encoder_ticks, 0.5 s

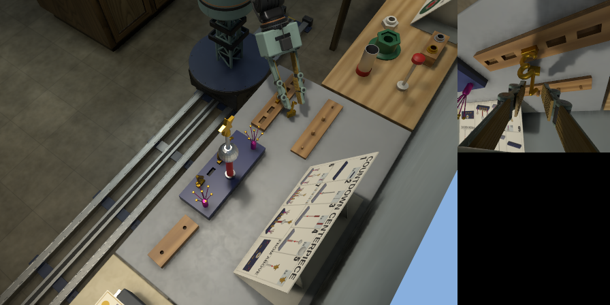R joints 40 47 132 -11 -41 0, 663 -472 80, 60 -33 -73, 48 88 0, 38. Torso joints 156. Base. Camera 980 -1179 1077, -32 36 -87, 79 61 -4
2502,2580,3546,1919,1576,2049,38,156,0,0,2048

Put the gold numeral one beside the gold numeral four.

2499,2580,3547,1928,1575,2048,15,156,0,0,2048
